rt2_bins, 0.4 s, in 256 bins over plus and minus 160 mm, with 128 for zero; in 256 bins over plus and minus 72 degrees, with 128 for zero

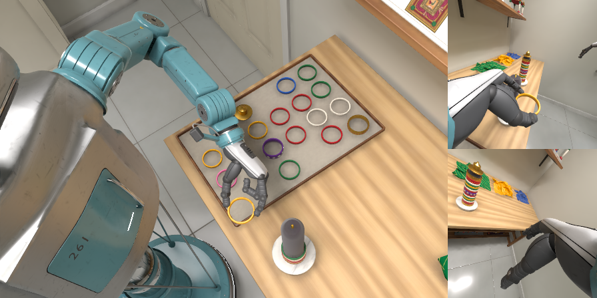R 526 -316 306, 0 0 -100, 99 15 0, 96, tips 15 -12 123, 21 106 124, 4 106 125. L 321 178 243, 4 -79 -61, -100 -5 0, 36, tips 16 -12 124, 15 -81 126, 6 -45 65. Base. Camera 536 -84 1119, -31 38 -87, 91 38 -15

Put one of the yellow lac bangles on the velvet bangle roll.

0 128 128 128 128 128 128 0 128 128 128 128 128 128 128 128 128 187 127 155 128 128 149 199 128 128 128 128 128 128 128 128 128 128 128 128
